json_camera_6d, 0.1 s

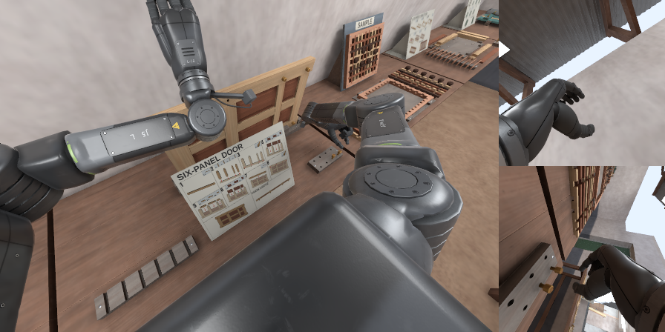R 438 -103 770, 48 87 9, 81 -48 34, 15, tips 15 26 124, 15 67 125, 7 44 74, -10 40 66, -21 39 60. L -143 -297 344, -42 -75 52, -7 59 80, 60, tips 15 -9 124, 21 -84 126, 4 -84 126, -12 -84 122, -27 -87 109. Base. Head -35 55. Camera 671, 0 -57 -82
{"right": {"position": [0.438, -0.103, 0.770], "rotation": [-0.339, 0.092, 0.936, 0.810, -0.477, 0.340], "gripper": 0.015, "thumb": [0.015, 0.026, 0.124], "index": [0.015, 0.067, 0.125], "middle": [0.007, 0.044, 0.074], "ring": [-0.010, 0.040, 0.066], "little": [-0.021, 0.039, 0.060]}, "left": {"position": [-0.143, -0.297, 0.344], "rotation": [0.906, -0.301, 0.298, -0.068, 0.591, 0.804], "gripper": 0.060, "thumb": [0.015, -0.009, 0.124], "index": [0.021, -0.084, 0.126], "middle": [0.004, -0.084, 0.126], "ring": [-0.012, -0.084, 0.122], "little": [-0.027, -0.087, 0.109]}, "base": [0.000, 0.000, 0.000], "head": [-0.609, 0.958]}

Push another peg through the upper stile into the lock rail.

{"right": {"position": [0.438, -0.098, 0.778], "rotation": [-0.339, 0.088, 0.937, 0.810, -0.478, 0.338], "gripper": 0.015, "thumb": [0.015, 0.026, 0.124], "index": [0.015, 0.068, 0.125], "middle": [0.007, 0.044, 0.074], "ring": [-0.010, 0.040, 0.066], "little": [-0.021, 0.039, 0.060]}, "left": {"position": [-0.143, -0.297, 0.344], "rotation": [0.906, -0.302, 0.297, -0.067, 0.591, 0.804], "gripper": 0.060, "thumb": [0.015, -0.008, 0.124], "index": [0.021, -0.084, 0.126], "middle": [0.004, -0.084, 0.126], "ring": [-0.012, -0.084, 0.122], "little": [-0.027, -0.086, 0.109]}, "base": [0.000, 0.000, 0.000], "head": [-0.608, 0.958]}
